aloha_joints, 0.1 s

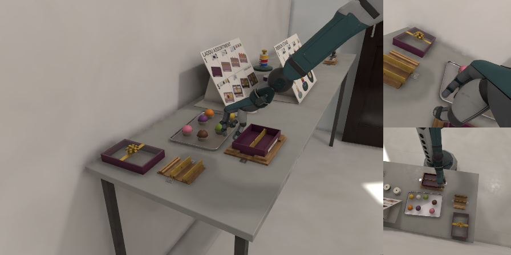R joints 53 46 92 0 24, 486 -526 89, 28 4 -96, 30 -95 5, 11, tips 15 28 124, 15 65 125, 6 44 74. Torso joints 643. Base. Camera 1067 141 548, -49 -75 -44, -83 55 -3
[0.932, 0.800, 1.603, -0.009, 0.427, 0.12, 0.015, 0.028, 0.124, 0.015, 0.065, 0.125, 0.006, 0.044, 0.074, 0.643, 0.000, 0.000, 0.000]

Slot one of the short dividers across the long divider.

[0.868, 0.881, 1.452, 0.054, 0.515, 0.12, 0.015, 0.028, 0.124, 0.015, 0.065, 0.125, 0.006, 0.044, 0.073, 0.643, 0.000, 0.000, 0.000]
